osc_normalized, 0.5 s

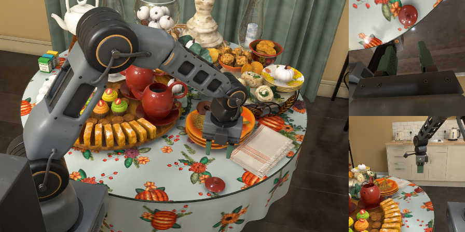R 316 -371 923, 0 0 -100, 0 -100 0, 43. Camera -461 -360 1634, 78 11 -62, 18 -98 5

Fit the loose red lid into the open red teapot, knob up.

[0.064, -0.009, -0.356, 0.000, 0.000, 0.000, 0.09]
